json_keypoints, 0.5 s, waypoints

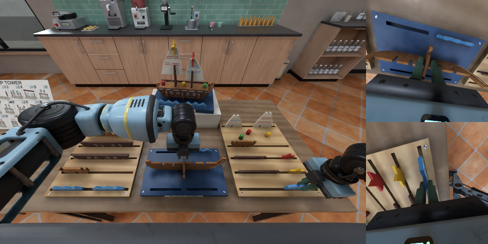R 321 -449 43, 1 1 -100, -100 0 -1, 7. L 424 -2 83, -1 0 -100, -1 -100 0, 20. Base. Head 0 47. Camera 178 -1 545, 68 0 -73, 0 -100 0
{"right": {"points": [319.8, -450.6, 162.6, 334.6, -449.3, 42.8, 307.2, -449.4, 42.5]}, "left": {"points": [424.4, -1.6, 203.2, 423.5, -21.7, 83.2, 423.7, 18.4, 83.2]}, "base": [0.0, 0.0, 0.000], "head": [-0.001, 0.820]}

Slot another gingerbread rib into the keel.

{"right": {"points": [319.6, -257.7, 181.6, 330.6, -256.4, 61.7, 310.5, -256.5, 61.5]}, "left": {"points": [409.9, 174.2, 231.8, 397.9, 158.4, 111.7, 420.7, 191.4, 111.8]}, "base": [-0.1, 0.2, 0.000]}
